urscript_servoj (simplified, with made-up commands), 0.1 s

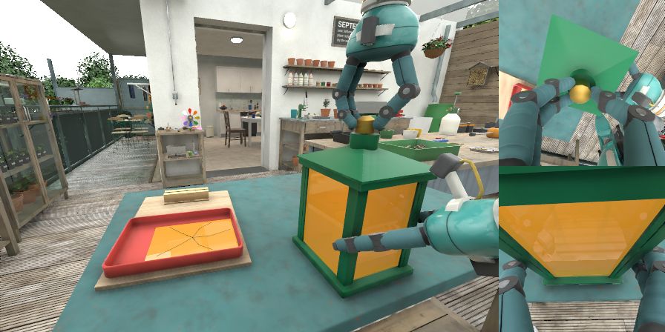R joints 47 36 -44 104 -138 48 -77, 540 2 87, 54 61 -58, 75 -66 0, 126, tips 0 -78 144, 12 76 145, -12 71 146. L joints 104 27 -65 52 -90 101 -67, 579 47 256, 1 0 -100, -40 -92 0, 17, tips 0 18 144, 12 -16 145, -12 -17 146. Torso joints 478. Base. Head 29 16. Camera 190 45 279, 84 46 -28, 48 -88 0
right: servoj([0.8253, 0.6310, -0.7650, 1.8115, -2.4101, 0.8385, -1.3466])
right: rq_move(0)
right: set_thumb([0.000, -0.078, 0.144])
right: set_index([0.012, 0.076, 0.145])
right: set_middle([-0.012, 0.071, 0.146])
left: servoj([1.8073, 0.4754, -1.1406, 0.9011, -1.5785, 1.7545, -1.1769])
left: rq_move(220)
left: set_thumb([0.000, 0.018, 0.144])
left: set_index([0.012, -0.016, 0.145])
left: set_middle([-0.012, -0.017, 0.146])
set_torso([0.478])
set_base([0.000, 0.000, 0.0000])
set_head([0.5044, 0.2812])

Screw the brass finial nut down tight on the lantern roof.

right: servoj([0.8258, 0.6300, -0.7660, 1.8093, -2.4091, 0.8390, -1.3467])
right: rq_move(14)
right: set_thumb([0.000, -0.067, 0.148])
right: set_index([0.012, 0.071, 0.147])
right: set_middle([-0.012, 0.058, 0.149])
left: servoj([1.8089, 0.4792, -1.1453, 0.9059, -1.5728, 1.7551, -1.6724])
left: rq_move(250)
left: set_thumb([0.000, -0.007, 0.132])
left: set_index([0.012, 0.002, 0.137])
left: set_middle([-0.012, 0.004, 0.137])
set_base([0.000, 0.000, 0.0001])
